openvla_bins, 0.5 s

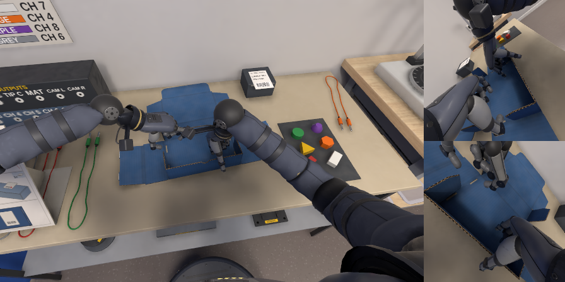R 20 59 674, 15 84 51, -34 -44 83, 57, tips 17 -1 126, 15 98 126, 7 43 74, -10 41 66, -21 39 59. L -130 8 655, 8 55 83, -92 36 -15, 35, tips 16 -11 115, 15 -80 111, 6 -44 74, -10 -40 66, -22 -39 60. Camera 616, 0 -59 -81

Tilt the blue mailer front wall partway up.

128 128 128 128 128 128 124 128 134 129 128 116 131 128 128 126 128 128 125 128 128 126 58 150 111 138 139 107 73 128 125 127 128 130 128 128 128 128 128 128 128 128 128 128
